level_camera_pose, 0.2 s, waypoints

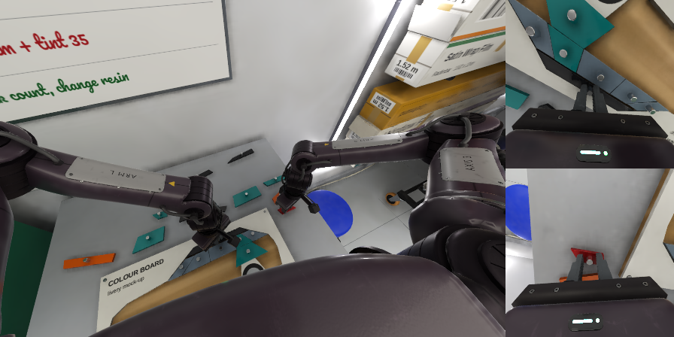R 136 630 288, 0 100 -1, -75 0 -66, 24. L -123 619 166, 0 100 0, -60 0 -80, 11. Base. Camera 640, 0 79 61, 100 0 0
R534657322500600499425500434024 L469655292500600500440500420011 B500500500

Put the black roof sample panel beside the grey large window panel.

R534657322500600500425500434000 L469655292500600500440500420024
